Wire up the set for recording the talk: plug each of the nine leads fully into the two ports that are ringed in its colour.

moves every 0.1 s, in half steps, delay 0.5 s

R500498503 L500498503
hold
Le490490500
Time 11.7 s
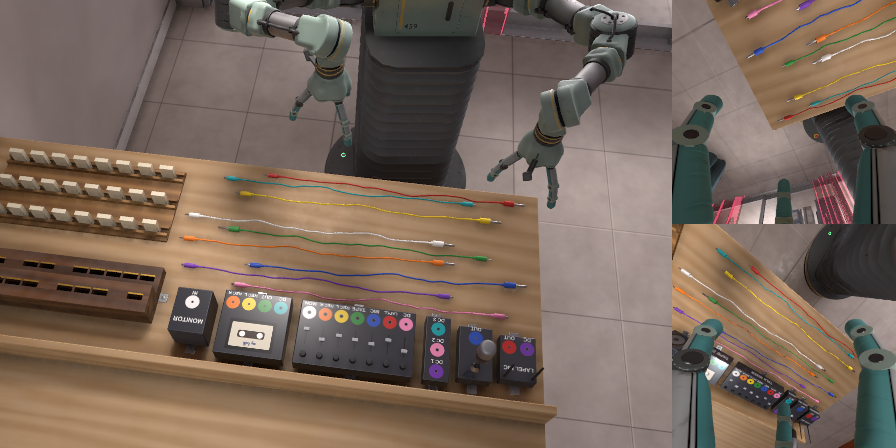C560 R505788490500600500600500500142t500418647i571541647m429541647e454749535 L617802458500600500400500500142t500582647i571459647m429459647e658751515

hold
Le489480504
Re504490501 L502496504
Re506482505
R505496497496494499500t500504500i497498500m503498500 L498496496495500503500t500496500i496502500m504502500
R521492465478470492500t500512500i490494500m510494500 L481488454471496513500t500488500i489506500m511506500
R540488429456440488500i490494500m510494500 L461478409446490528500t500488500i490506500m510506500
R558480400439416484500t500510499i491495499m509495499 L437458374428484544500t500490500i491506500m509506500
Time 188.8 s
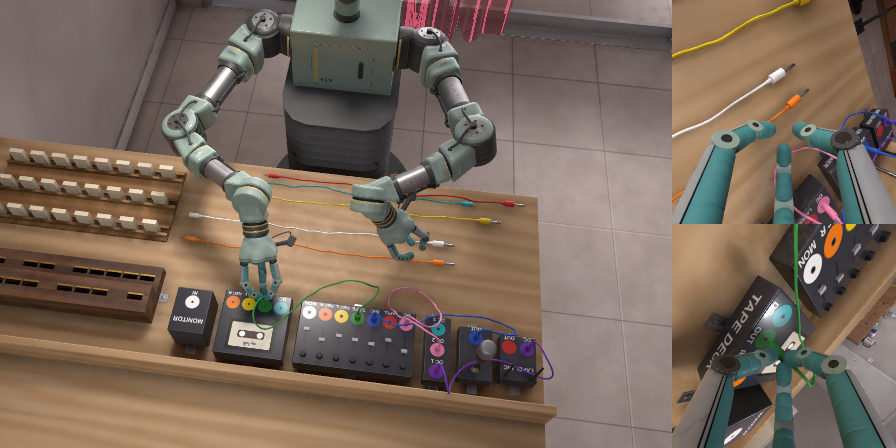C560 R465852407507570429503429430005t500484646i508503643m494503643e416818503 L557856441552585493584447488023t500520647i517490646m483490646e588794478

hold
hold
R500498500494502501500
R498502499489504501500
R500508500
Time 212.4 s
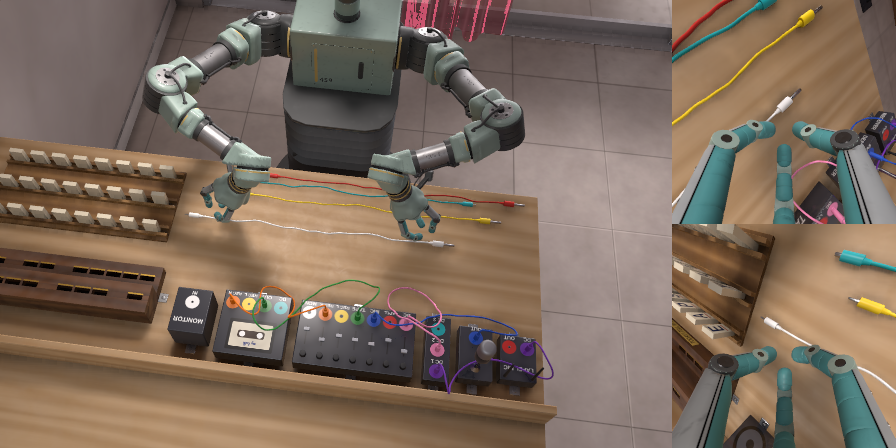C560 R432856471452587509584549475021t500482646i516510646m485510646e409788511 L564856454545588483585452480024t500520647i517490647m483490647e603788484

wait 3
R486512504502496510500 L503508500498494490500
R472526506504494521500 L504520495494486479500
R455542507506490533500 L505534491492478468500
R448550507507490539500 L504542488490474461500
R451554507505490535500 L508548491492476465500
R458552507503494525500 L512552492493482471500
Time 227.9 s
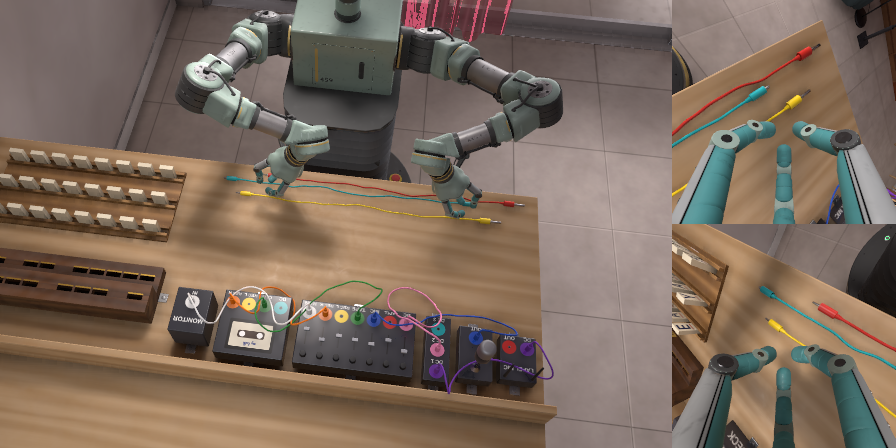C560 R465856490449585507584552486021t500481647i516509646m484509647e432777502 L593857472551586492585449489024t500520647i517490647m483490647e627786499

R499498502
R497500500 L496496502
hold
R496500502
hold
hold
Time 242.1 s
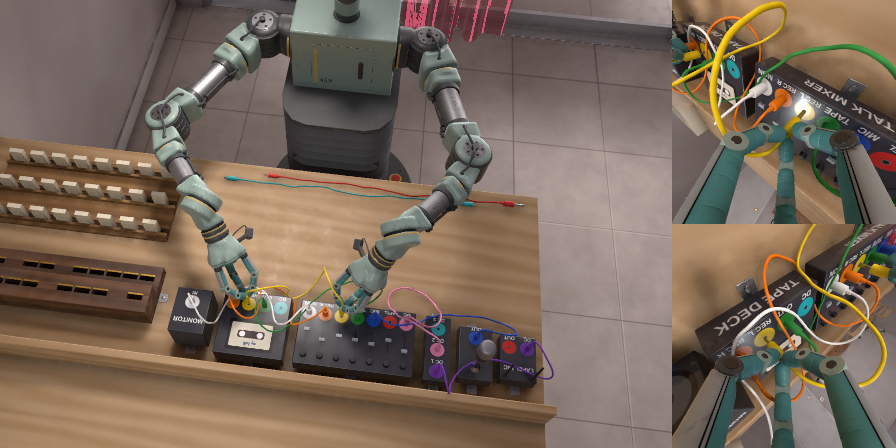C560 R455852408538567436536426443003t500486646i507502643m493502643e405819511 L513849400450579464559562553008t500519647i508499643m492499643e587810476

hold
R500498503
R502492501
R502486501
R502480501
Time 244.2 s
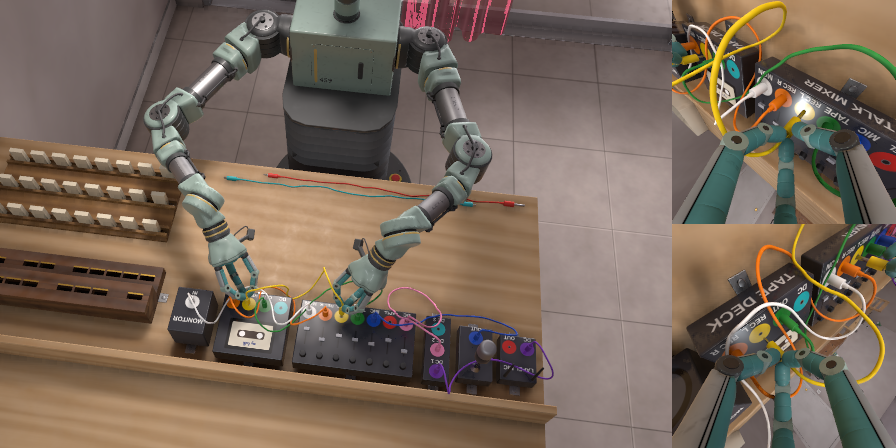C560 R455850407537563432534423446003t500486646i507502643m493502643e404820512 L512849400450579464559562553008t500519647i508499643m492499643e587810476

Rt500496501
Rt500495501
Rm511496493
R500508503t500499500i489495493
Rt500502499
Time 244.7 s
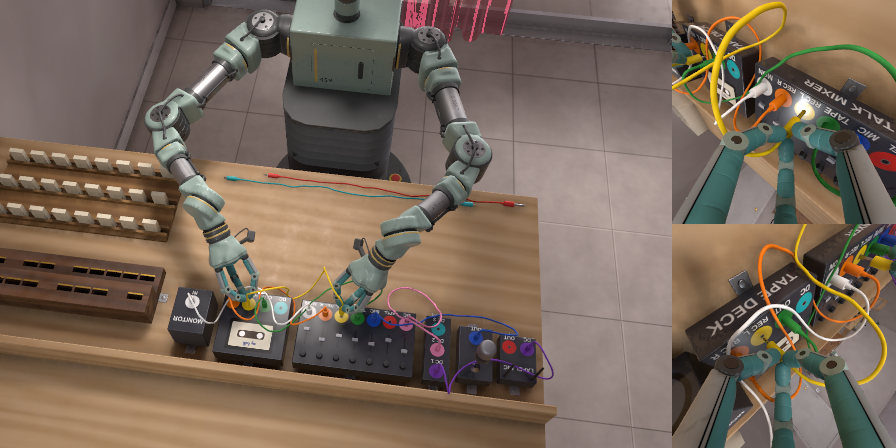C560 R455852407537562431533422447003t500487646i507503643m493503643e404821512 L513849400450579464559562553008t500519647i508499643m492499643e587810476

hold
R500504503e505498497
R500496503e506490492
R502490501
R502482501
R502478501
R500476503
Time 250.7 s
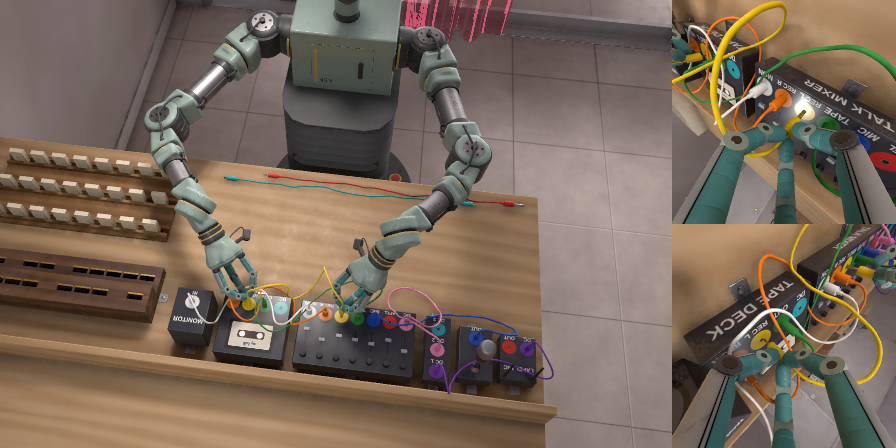C560 R455852408546560434531420449004t500486646i507503643m492503643e403823513 L512849400450579464559562553008t500519647i508499643m492499643e587810476

R503478503
R502480504
R500486503
R500490503
hold
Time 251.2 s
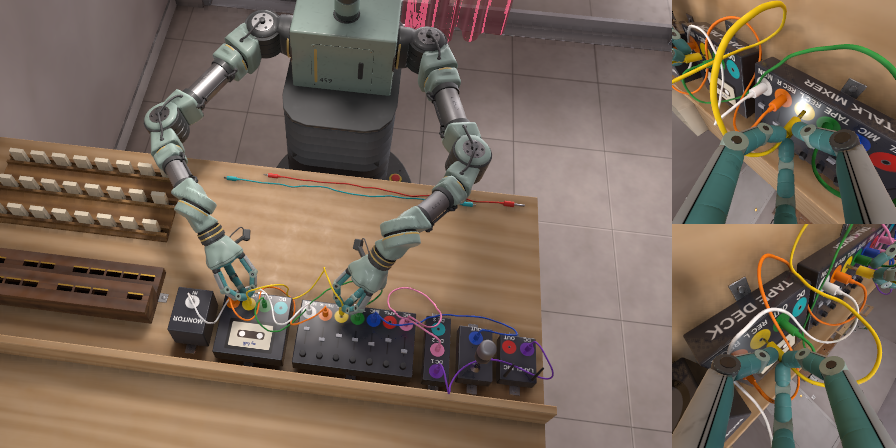C560 R455852408546560435532420448005t500484646i507502643m492503643e403823512 L512849400450579464559562553008t500519647i508499643m492499643e587810476

hold
hold
R497496500507496503500
R494498501516492505500
R495502503516492505500
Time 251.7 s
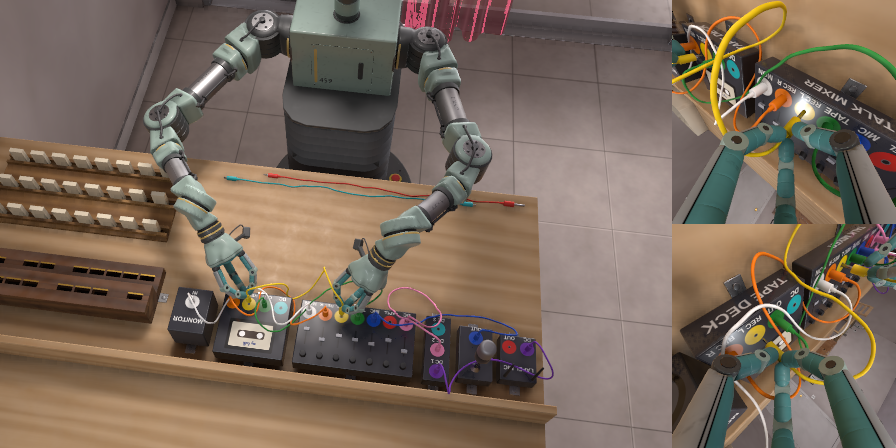C560 R455849408546561435532421448005t500484647i507502643m492502643e403821512 L512849400450579464559562553008t500519647i508499643m492499643e587810476

R498510506
R499512507
R499512504
R500508500
R501506496
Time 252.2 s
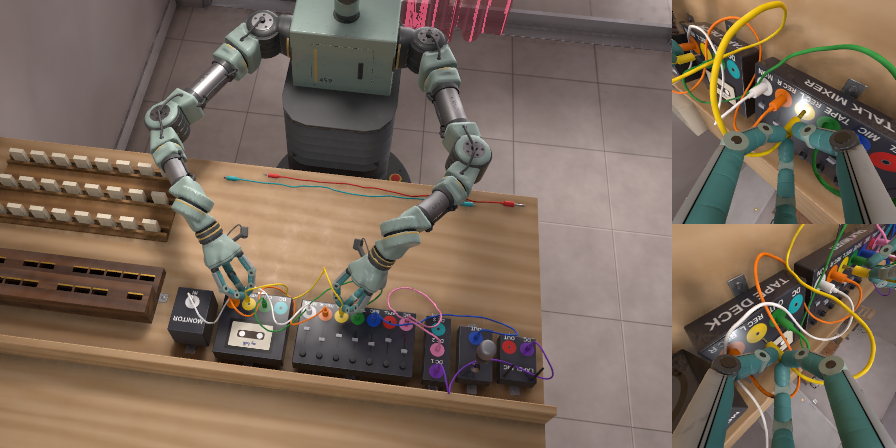C560 R454849408546564439534423445005t500484647i507502643m492502643e404820511 L512849400450579464559562553008t500519647i508499643m492499643e587810476

R501506498
R502506504
hold
R499506507
hold
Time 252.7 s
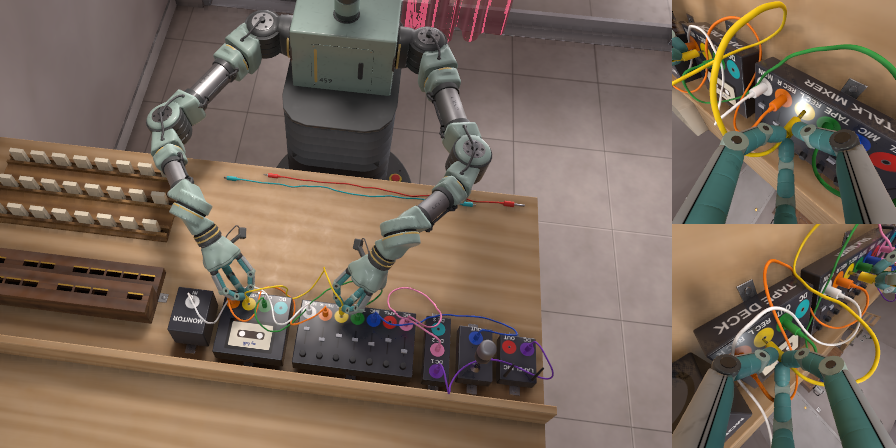C560 R454851408546566441536425444005t500484647i507502643m492502643e405820510 L512849400450579464559562553008t500519647i508499643m492499643e587810476

hold
hold
R502500501
R502494501
R502486501
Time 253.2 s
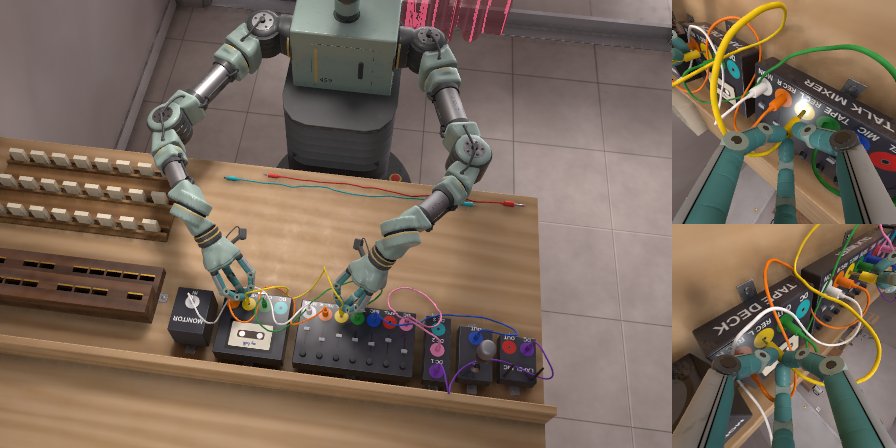C560 R454852408547566441535425444005t500484646i507502643m492503643e406821510 L513849400450579464559562553008t500519647i508499643m492499643e587810476

R503480503
R503476503
R503478503
hold
hold
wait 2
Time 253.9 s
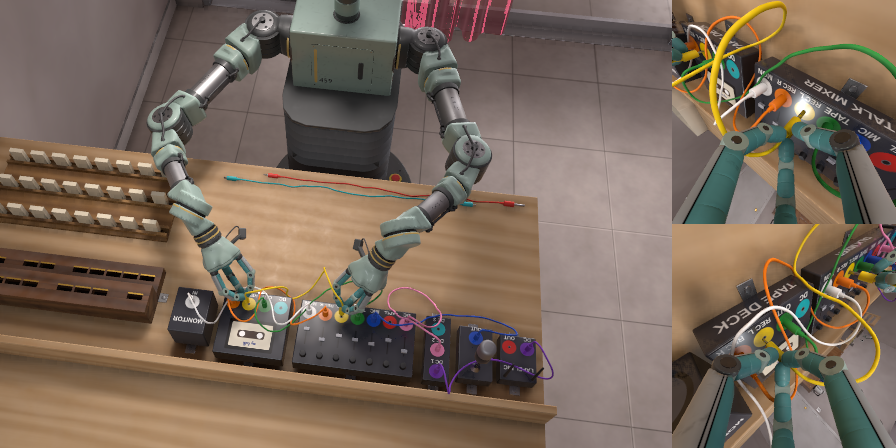C560 R454851408546567442536426444005t500484647i507502643m492502643e406820510 L512850400450579464559562553008t500519647i508499643m492499643e587810476

R503502505503498500500
R504510508504498501500
R505514507
R502514504
R501510498
R501506496
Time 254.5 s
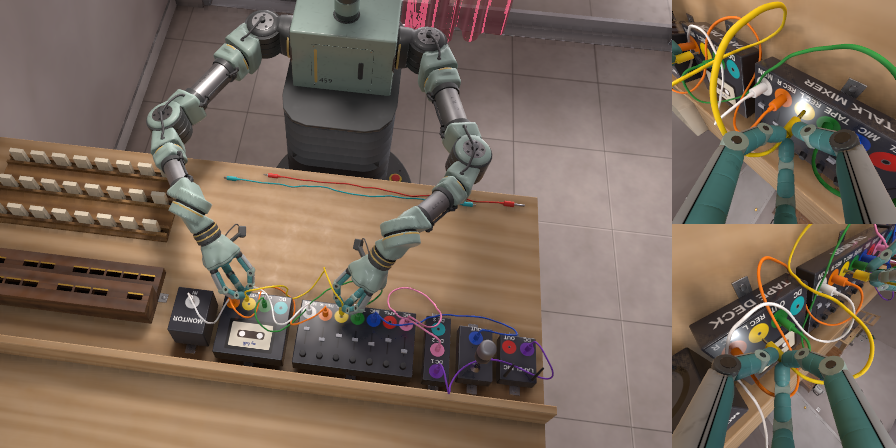C560 R454848408546567442536426444005t500484647i507502643m492502643e406819510 L512849400450579464559562553008t500519647i508499643m492499643e587810476

R503504500
R501506506
hold
hold
hold
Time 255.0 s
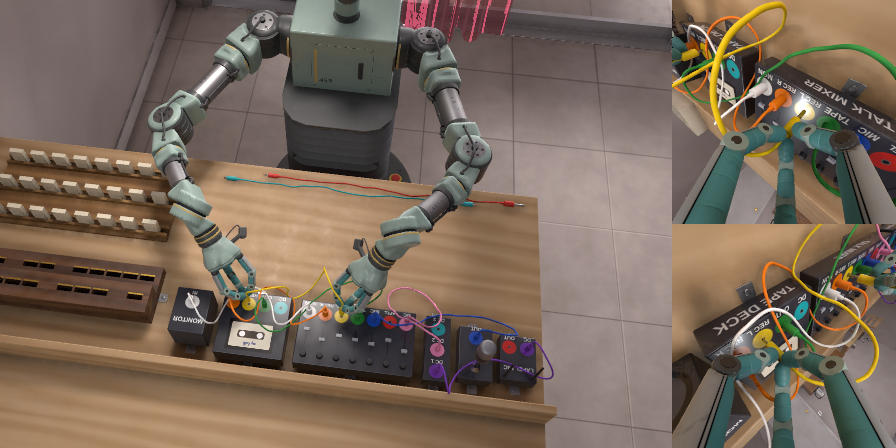C560 R454851408547568443536427442005t500484647i507502643m492502643e406820509 L512849400450579464559562553008t500519647i508499643m492499643e587810476

hold
R503498503
R503492503
R503486503
R502480501
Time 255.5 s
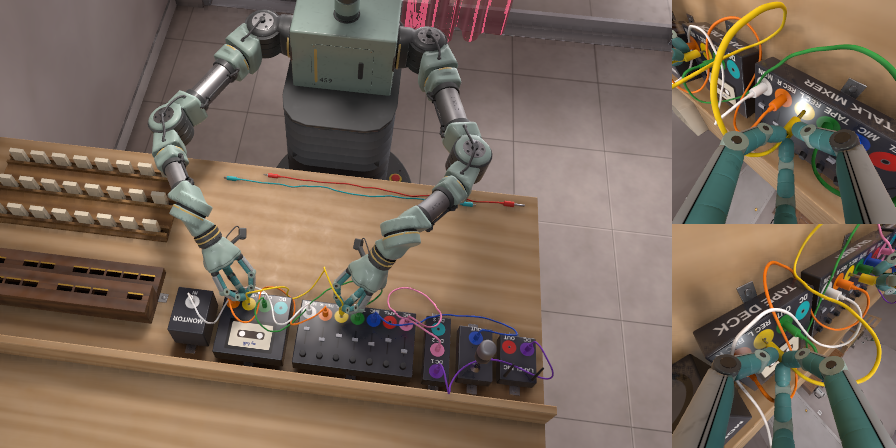C560 R454851408547567443536426443005t500484646i507502643m492503643e406820509 L513849400450579464559562553008t500519647i508499643m492499643e587810476

R502476501
R500478503
hold
hold
hold
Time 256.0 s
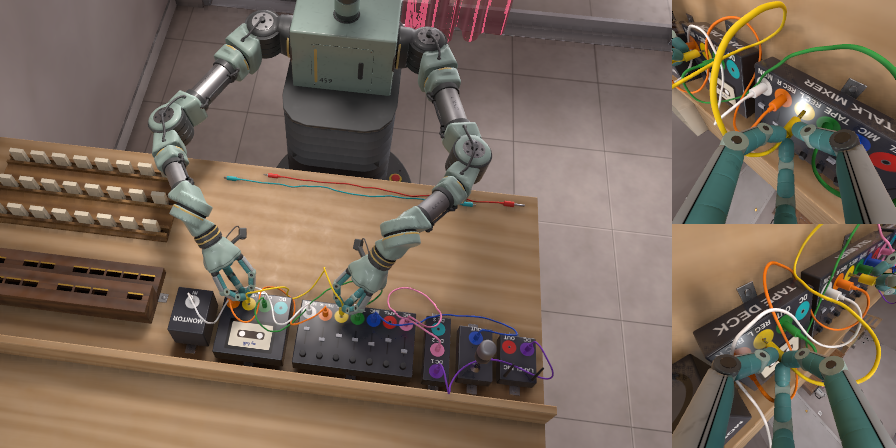C560 R454851408547568443536427442005t500484647i507502643m492502643e407820509 L512849400450579464559562553008t500519647i508499643m492499643e587810476

hold
R502504504
R502512507500500497500
R503516505e503510500
R502514504
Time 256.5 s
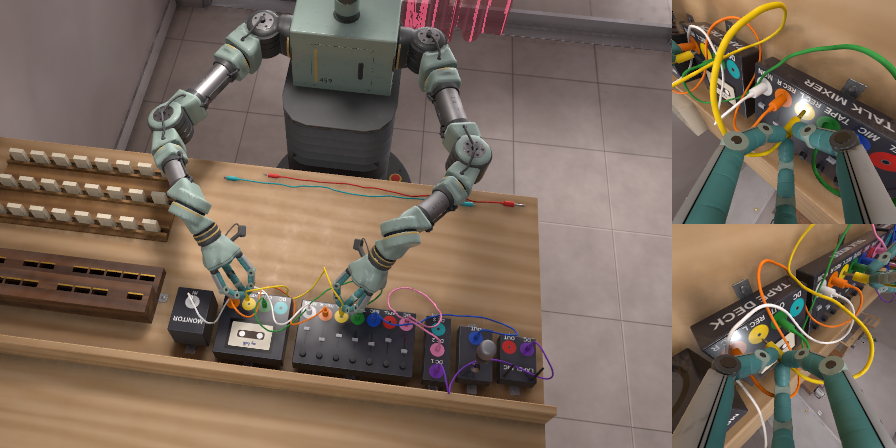C560 R454848408547568443536427442005t500484647i507502643m492502643e407818509 L512849400450579464559562553008t500519647i508499643m492499643e587810476

R501508498
R501504496
R501504498
R502506504
hold
R499506507
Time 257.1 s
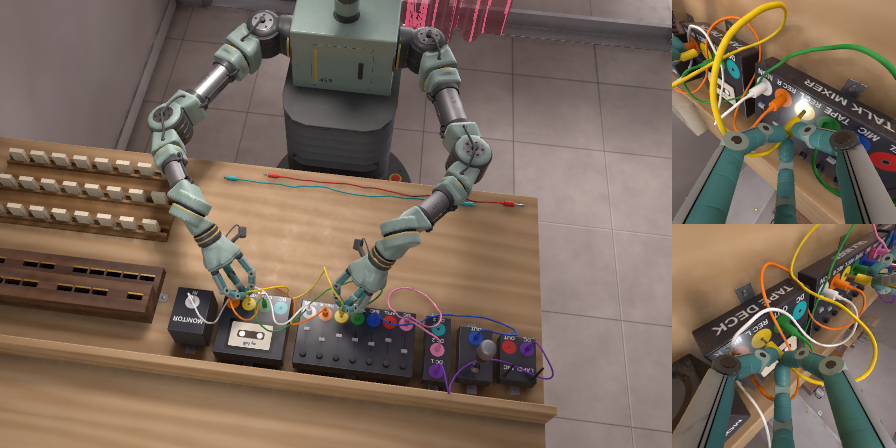C560 R455851408548567443535426442005t500484647i507502643m492502643e406820509 L512849400450579464559562553008t500519647i508499643m492499643e587810476

hold
hold
hold
R500498503
R502492501
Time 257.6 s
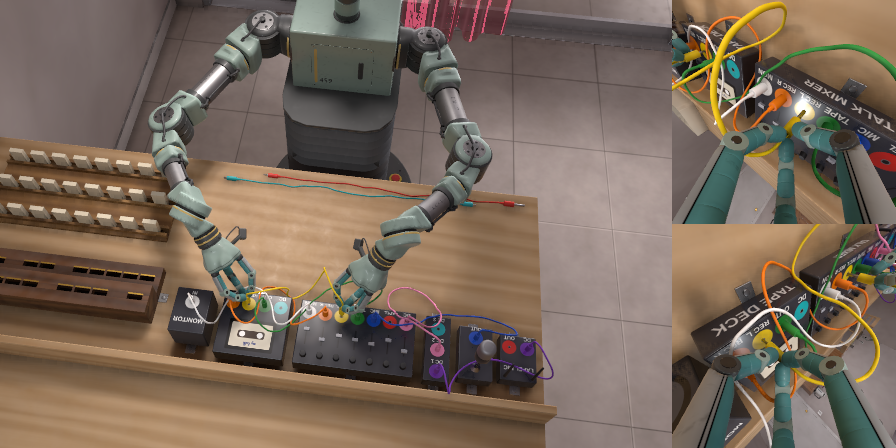C560 R455851408548567443535426443005t500484647i507502643m492502643e406820509 L513849400450579464559562553008t500519647i508499643m492499643e587810476

R502488501
R504486501
R504488501
R503494503
R503500503
R500504503
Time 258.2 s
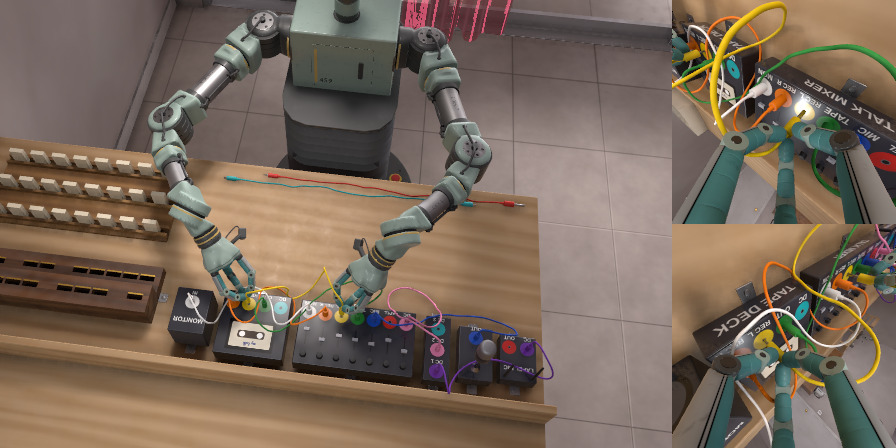C560 R454851408548567443535426443005t500484647i507502643m492503643e406820509 L512849400450579464559562553008t500519647i508499643m492499643e587810476

R500506503
R500506503
R500506503
R499506504
hold
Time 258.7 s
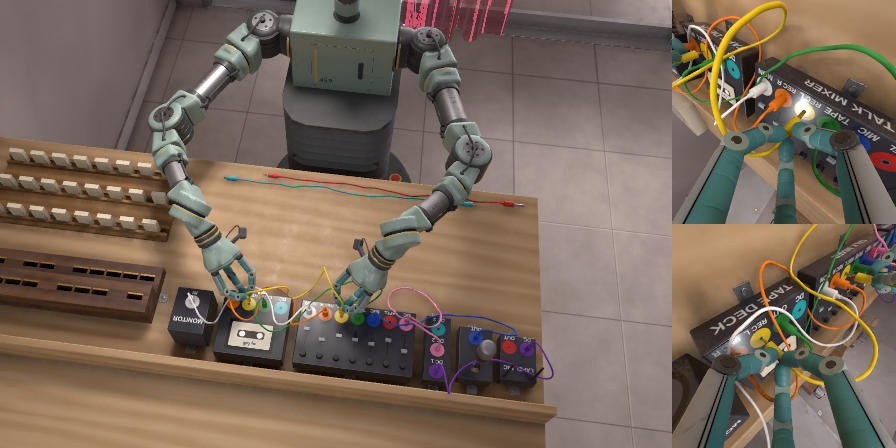C560 R455850408548567443535426442005t500484647i507502643m492502643e407819509 L512849400450579464559562553008t500519647i508499643m492499643e587810476

hold
hold
R500498503
R500492503
R500488500
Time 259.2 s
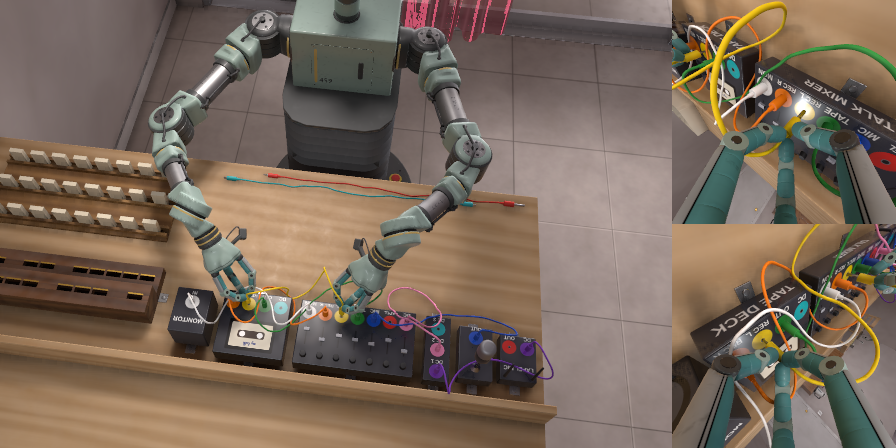C560 R455851408548567443535426443005t500484647i507502643m492502643e407820509 L513849400450579464559562553008t500519647i508499643m492499643e587810476

R501488498
R503490500
R502496501
R502500501
R502504501
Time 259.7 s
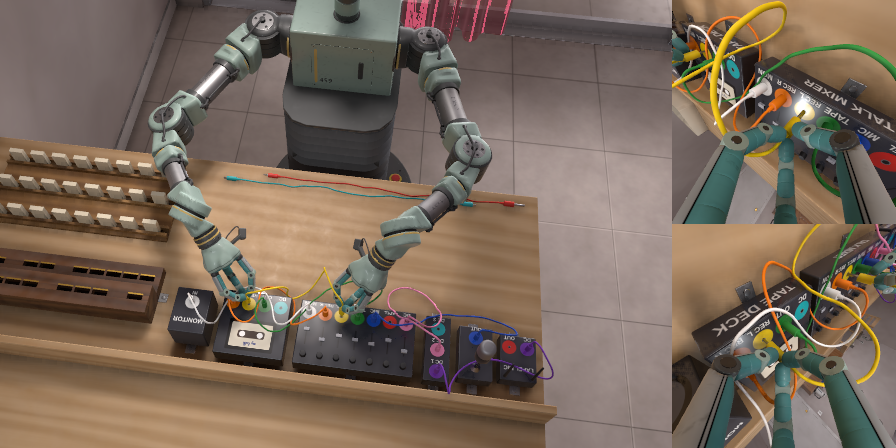C560 R454851408548567443535426443005t500484647i507502643m492502643e407820509 L512849400450579464559562553008t500519647i508499643m492499643e587810476

R502504501
R502504501
R500504503
R501504506
R501504506
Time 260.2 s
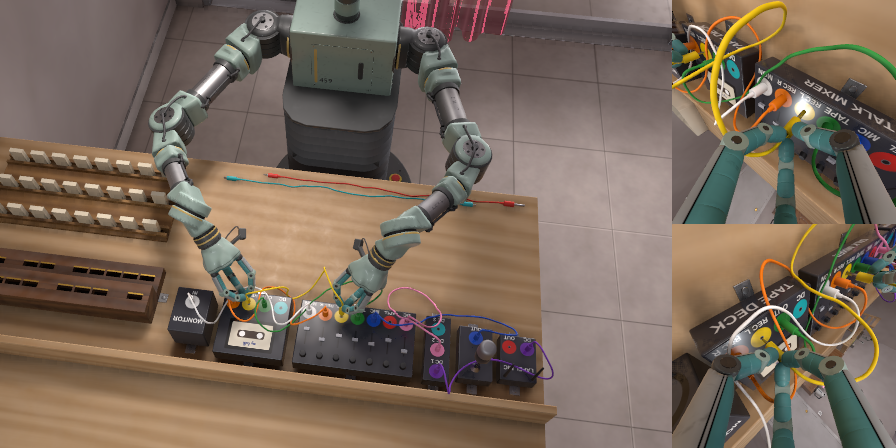C560 R454851407548567443535426442004t500484647i507502643m492502643e407820509 L512849400450579464559562553008t500519647i508499643m492499643e587810476

hold
hold
hold
hold
hold
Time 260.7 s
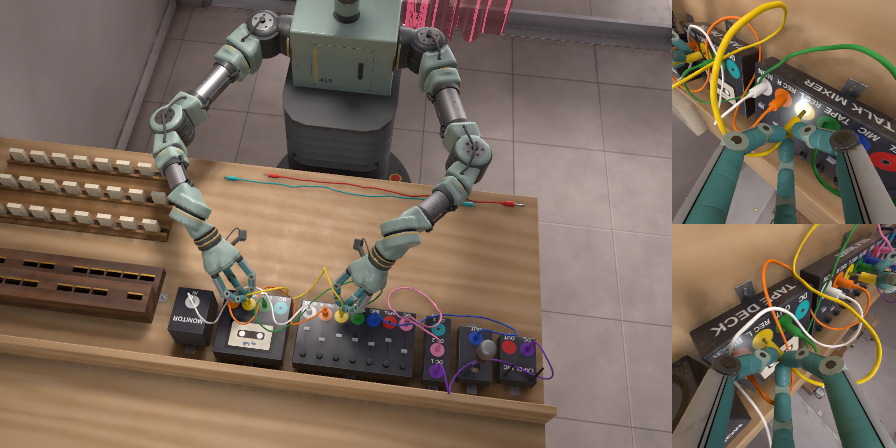C560 R455852407548567443535426443004t500484647i507502643m492502643e407820509 L512849400450579464559562553008t500519647i508499643m492499643e587810476

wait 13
R501504506 L500504503
R501510506 L500510503
L500518503
R501510506 L500520503
L502524504
L502526504
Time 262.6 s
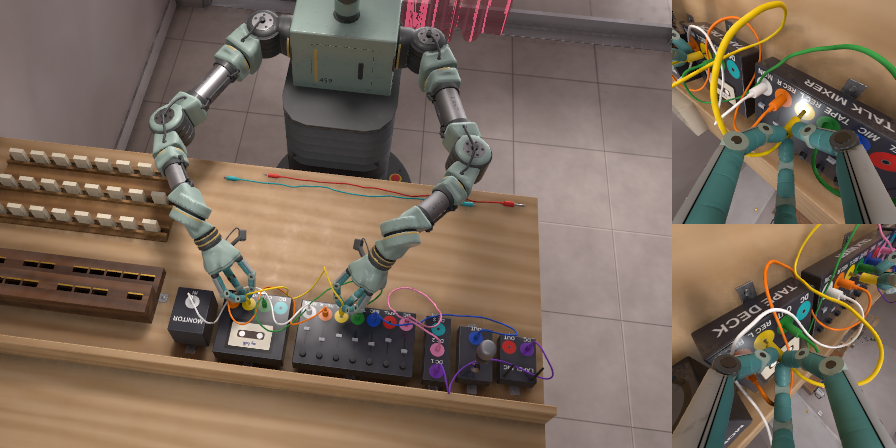C560 R454852407548567443535426443005t500484647i507502643m492502643e407821509 L512849400450579464559562553008t500519647i508499643m492499643e587810476

R502510501 L502530504
R500516503 L503526505
R501522506 L503532505m510504494
R499526504 L503536505m510506494
R499530504 L503542503503500500500i491504495
